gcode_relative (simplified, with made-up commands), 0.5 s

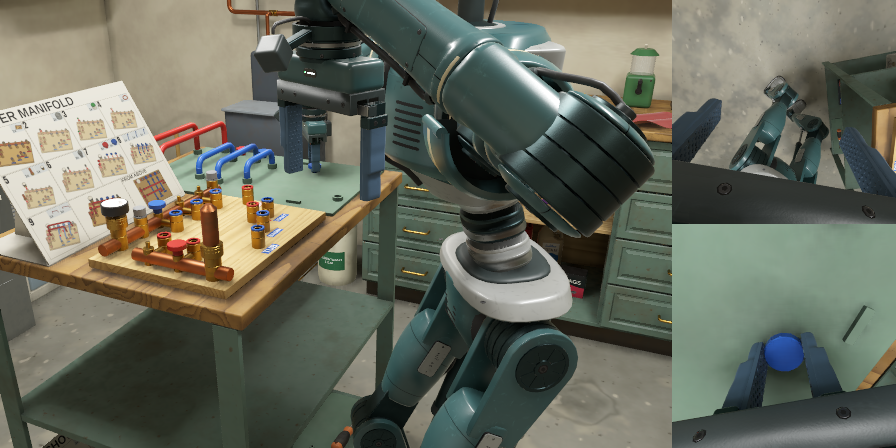R 203 -665 890, 0 1 -100, 10 -100 -1, 32. L 270 309 1186, 0 1 -100, 58 -82 0, 110. Base. Camera 340 953 1399, -11 -92 -39, -99 12 0

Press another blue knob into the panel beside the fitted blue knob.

T1 G91 G1 X17.6 Y17.1 Z55.2 A0.0 B-0.1 C-0.2 S22.4
